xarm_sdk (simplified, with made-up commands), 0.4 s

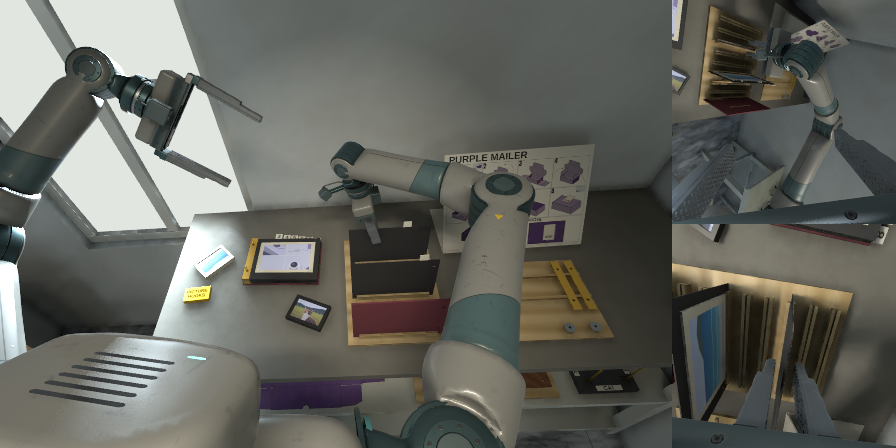R 657 -281 139, -8 -23 -97, 99 -10 -6, 23. L 597 -5 513, -25 -80 -55, 35 -60 72, 126. Base. Camera 19 -142 907, 67 -3 -74, -12 -99 -6
right.set_servo_cartesian([656.7, -281.5, 138.8, -176.3, 13.8, 85.0])
right.set_gripper_position(151)
left.set_servo_cartesian([596.7, -4.9, 513.2, 127.3, 25.4, 1.0])
left.set_gripper_position(836)
base.move(0.0, 0.0, 0.0)

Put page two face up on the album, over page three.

right.set_servo_cartesian([656.4, -281.8, 135.8, -176.3, 13.7, 85.0])
right.set_gripper_position(41)
left.set_servo_cartesian([596.8, -4.7, 513.2, 127.3, 25.3, 1.0])
base.move(-0.1, -0.1, 0.0)
